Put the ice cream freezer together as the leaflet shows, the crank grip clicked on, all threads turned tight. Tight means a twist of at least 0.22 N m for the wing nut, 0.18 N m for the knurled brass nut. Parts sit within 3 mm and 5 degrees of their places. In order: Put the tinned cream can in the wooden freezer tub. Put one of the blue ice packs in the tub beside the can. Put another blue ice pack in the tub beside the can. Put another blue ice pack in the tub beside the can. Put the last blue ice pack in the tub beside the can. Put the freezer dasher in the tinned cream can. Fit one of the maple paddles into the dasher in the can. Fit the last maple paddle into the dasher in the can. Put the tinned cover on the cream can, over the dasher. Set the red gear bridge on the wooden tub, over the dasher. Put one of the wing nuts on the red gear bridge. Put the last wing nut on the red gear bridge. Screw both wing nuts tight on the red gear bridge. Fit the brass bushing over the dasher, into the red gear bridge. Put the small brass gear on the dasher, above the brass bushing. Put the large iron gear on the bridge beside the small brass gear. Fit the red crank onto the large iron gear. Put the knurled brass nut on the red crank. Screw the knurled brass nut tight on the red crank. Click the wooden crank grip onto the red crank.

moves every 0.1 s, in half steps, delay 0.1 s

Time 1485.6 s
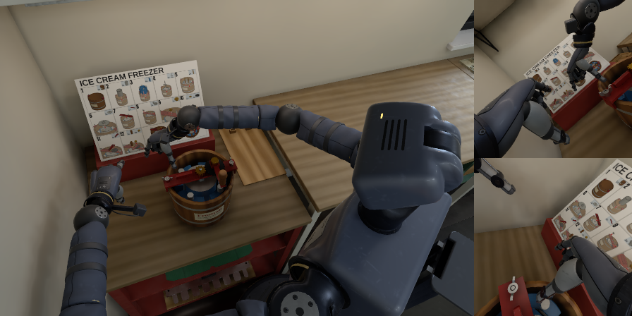C551 R449708415496597475410507542069t515490624i515604624m506544574r490540566l479539560e553662425 L429688379495587550509550414069t515510623i515396624m506456574r491460566l479461560e456643260

hold
hold
hold
hold
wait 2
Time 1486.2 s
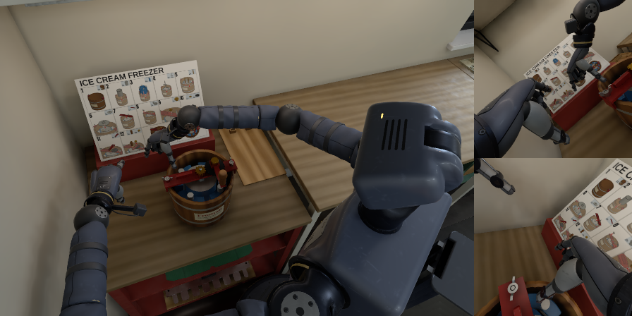C551 R449708415496597474410507542069t515490624i515604624m506544574r490540566l479539560e554662425 L429688379495587550509550414069t515510623i515396624m506456574r491460566l479461560e456643260

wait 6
R502516499
R503532497502498499500
R503538495
R501536496500500500500
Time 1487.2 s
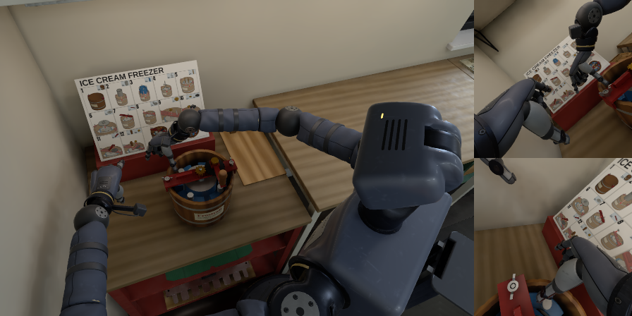C551 R449714415496597475409507541069t515490624i515604624m506544574r490540566l479539560e554665424 L429688379495587550509550414069t515510623i515396624m506456574r491460566l479461560e456643260

R501538497
R502538499
R501534497
R499530496
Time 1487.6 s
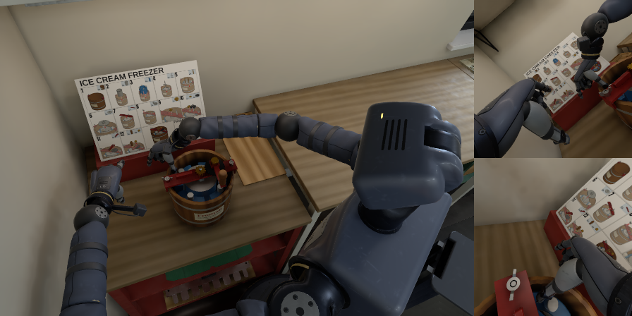C551 R449721414496597475409507542069t515490624i515604624m506544574r490540566l479539560e554668423 L429688379495587550509550414069t515510623i515396624m506456574r491460566l479461560e456643260

R499522498
R500516500e497500499
R500512500
R500508500
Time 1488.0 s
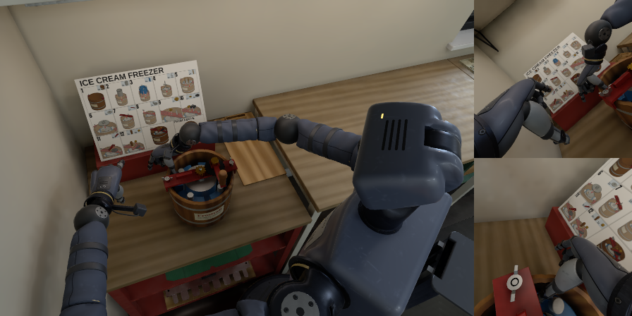C551 R449725414496597475409507541070t515488623i515604624m506544574r490540566l479539560e554670422 L429688379495587550509550414069t515510623i515396624m506456574r491460566l479461560e456643260

R500508500
R500508500
Rt501502501
hold
